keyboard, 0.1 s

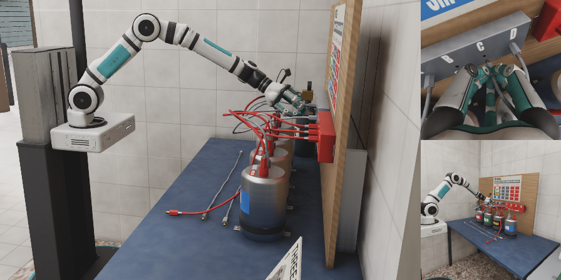R 335 338 1464, 77 52 -38, -61 78 -17, 11, tips 0 -11 146, 12 -4 146, 9 12 146, -9 11 147, -11 -4 146. Base. Camera 635, 0 29 96, 100 0 0

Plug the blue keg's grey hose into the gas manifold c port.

> d4 x11
